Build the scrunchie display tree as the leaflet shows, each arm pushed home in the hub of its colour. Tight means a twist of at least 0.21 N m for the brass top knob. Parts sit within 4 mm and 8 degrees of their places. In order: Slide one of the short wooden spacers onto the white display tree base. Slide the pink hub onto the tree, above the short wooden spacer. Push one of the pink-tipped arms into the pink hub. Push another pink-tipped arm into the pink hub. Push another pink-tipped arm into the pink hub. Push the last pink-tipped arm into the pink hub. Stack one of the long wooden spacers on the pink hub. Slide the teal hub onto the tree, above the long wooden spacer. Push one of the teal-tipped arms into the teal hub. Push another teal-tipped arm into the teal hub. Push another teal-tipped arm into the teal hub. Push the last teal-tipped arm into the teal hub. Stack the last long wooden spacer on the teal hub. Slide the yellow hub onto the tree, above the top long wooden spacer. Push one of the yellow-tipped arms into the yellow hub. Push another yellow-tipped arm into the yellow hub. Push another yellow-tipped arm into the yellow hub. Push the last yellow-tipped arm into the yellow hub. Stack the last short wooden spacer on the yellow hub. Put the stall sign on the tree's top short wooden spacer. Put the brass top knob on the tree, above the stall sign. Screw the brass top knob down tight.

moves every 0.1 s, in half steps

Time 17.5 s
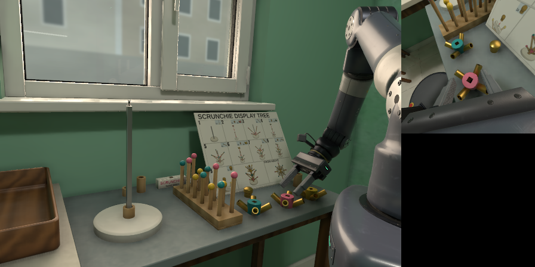C510 R571578448433571477466499594058e602461425

R492530497
R489534496
R491528495
R494516496
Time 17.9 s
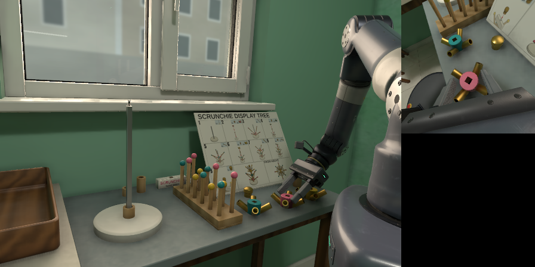C510 R569584447433571477466499594058e602466427

hold
R500500500
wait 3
R499498498500500500460
R499498498500500500460
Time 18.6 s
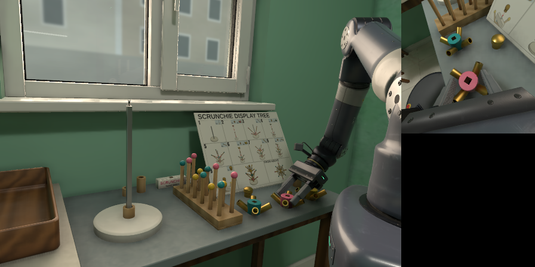C510 R569585448433571477466499594057e602467428

R499500498500500500460
R499500498500500500460
R499500498500500500490
R499500498500500500490
R499492498500498500490
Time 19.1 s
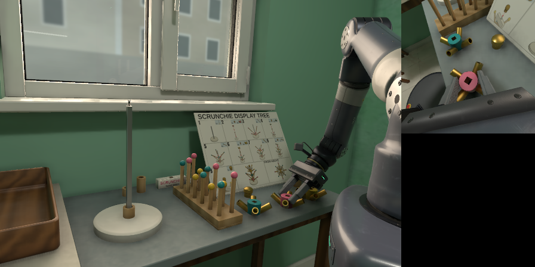C510 R569585448433571477466499594043e602467428

R499478498502498499500
R495458498509494500500
R489438496520486500500
R475422489534474498500
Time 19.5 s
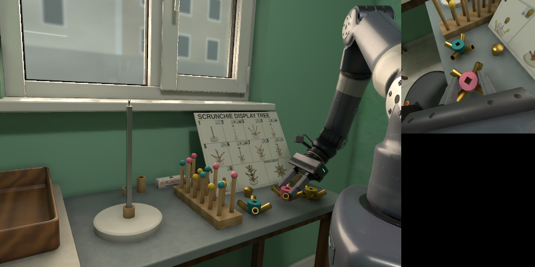C510 R568579447434572478463495593043e600458424

R456412480545462498500
R443414475553456496500
R440424472555452495500
R440432472552450494500
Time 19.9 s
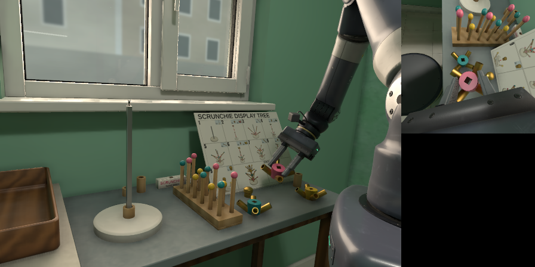C510 R558561443441580487439467572043e589438409

R438440473551448493500
R440448474550448489500
R443452475549446487500
R444454477546446486500
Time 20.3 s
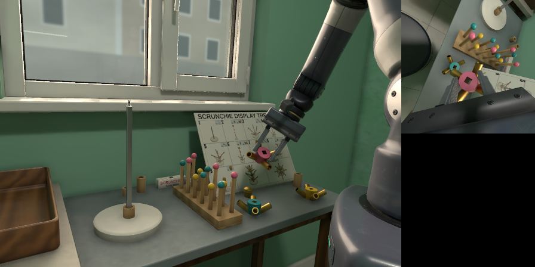C510 R544548437452588499414453520043e579425392

R446456476546446484500
R446458476543444483500
R446460476542444481500
R446462476540444478500
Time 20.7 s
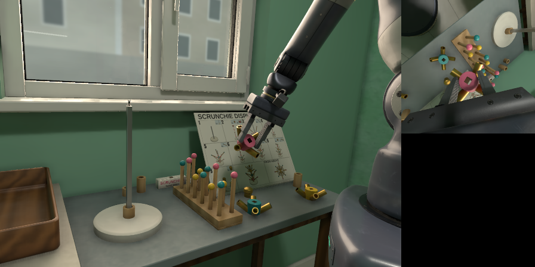C510 R533540432461591510410464474043e573418377

R446464476538444477500
R446464478537442475500
R446464478535442471500
R445464479533442470500
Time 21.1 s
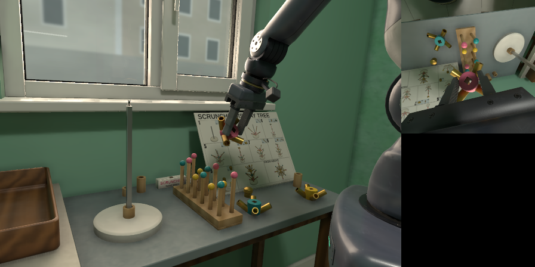C510 R519531426473593524431498428043e570415366

R446466478530442469500
R446468478528442466500
R446466476528444464500
R444468477525444463500
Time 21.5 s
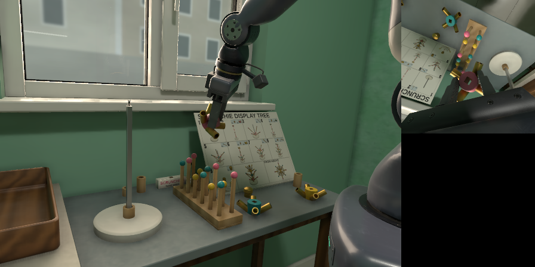C510 R507524421484592535471530409043e567415360

R443468475524444461500
R440468474523444459500
R440466474520444456500
R436466474519446454500
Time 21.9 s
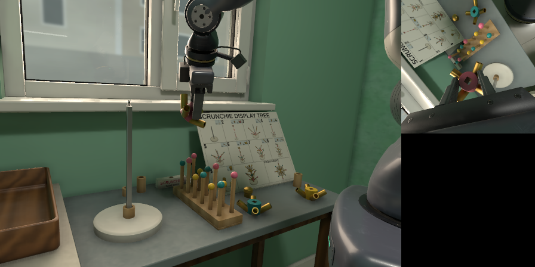C510 R494517415495588547522546414043e559417358

R435468472517448453500
R432468469514448452500
R427466469513448450500
R421466465512450449500
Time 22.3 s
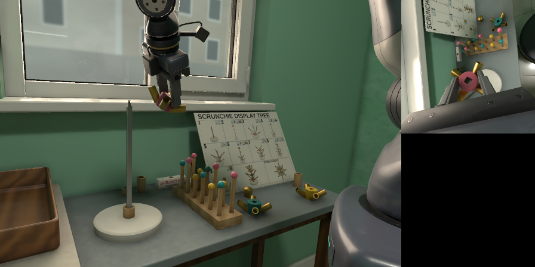C510 R479510408506582557568538438043e547421356

R415466461511452447500
R412470460508456448500
R416476463505464456500
R435486472503474468500
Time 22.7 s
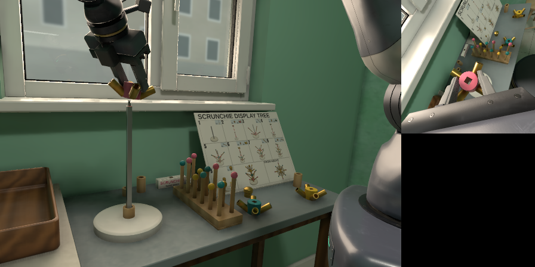C510 R460504400516574565593510466043e530431352

R456496480502484479500
R475502489502490490500
R492500497501496497500
hold
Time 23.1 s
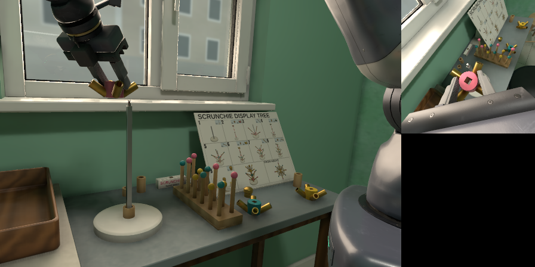C510 R453504396518571568597501474043e523437350

hold
R504498500500500500500
R507498512
R512498532
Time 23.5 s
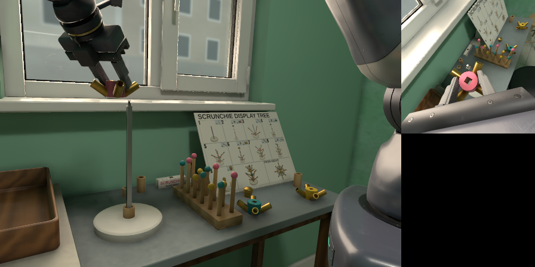C510 R454504398518571568597500474043e524436351

R516498550500502500500
R519500557
R517502549
R513506534
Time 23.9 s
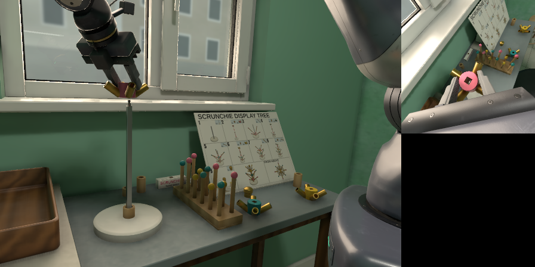C510 R457504409519571568596500473043e525436356

R507510516500502500500
R505516507
R503518501
R502518499
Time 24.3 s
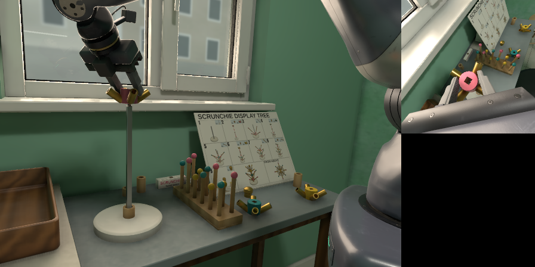C510 R457508411520571568596500472043e524437357

R502518499
R502520499
R504530498
R502546499
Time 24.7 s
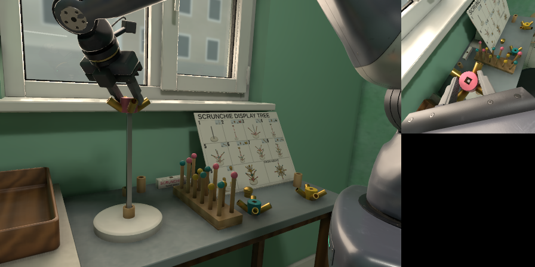C510 R457514410520571568596500472043e523438357

R502564499
R501584502
R501596502
R502600499
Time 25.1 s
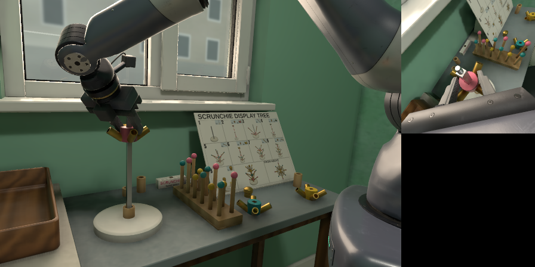C510 R457533410520571568596500472043e517445358

R502600499
R502598499
R500598500
R500598500
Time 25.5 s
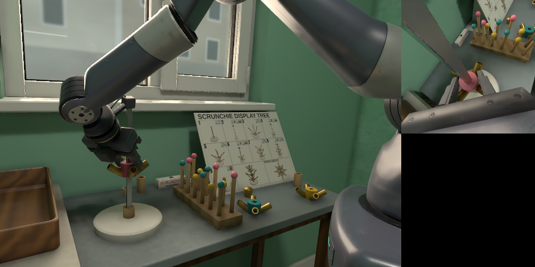C510 R457555410520571568596500472043e509456360

R502594499
R502582499
R502564499
R502540499
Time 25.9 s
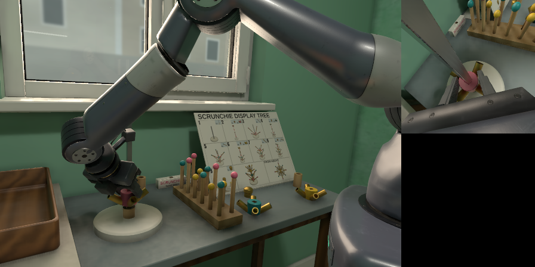C510 R457571410520571568596500472043e503468361

R502518499
R502506499
hold
hold
R500500500500500500515
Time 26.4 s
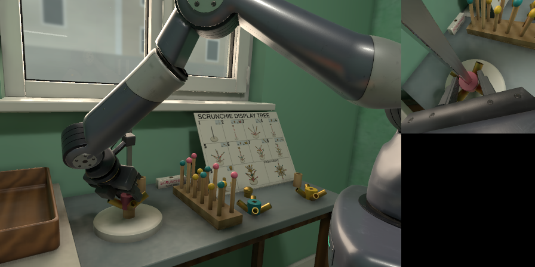C510 R457573410520571568596500472043e502470361

hold
hold
hold
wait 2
R502484495
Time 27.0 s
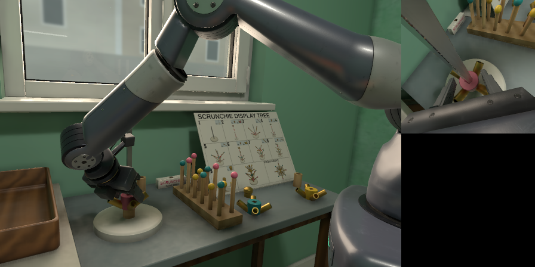C510 R457574410520571568596500472058e502470361

R499462487
R496446480
R497444479
R500458485
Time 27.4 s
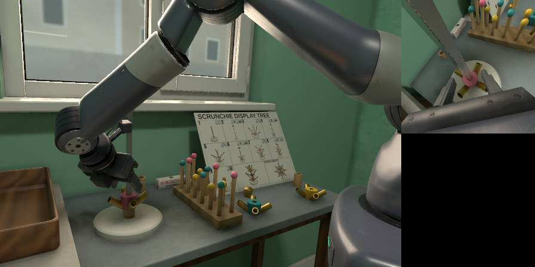C510 R456564407520571568596500472058e504463358

hold
R502496499
hold
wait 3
R503498503
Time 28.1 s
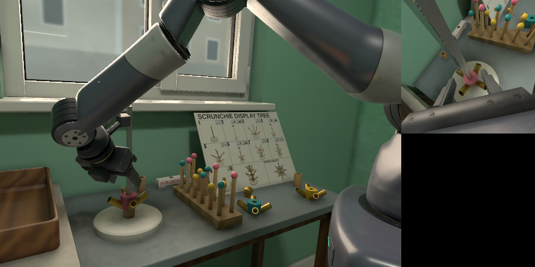C510 R456562406520571568596500472058e505462357

hold
R505498502
hold
hold
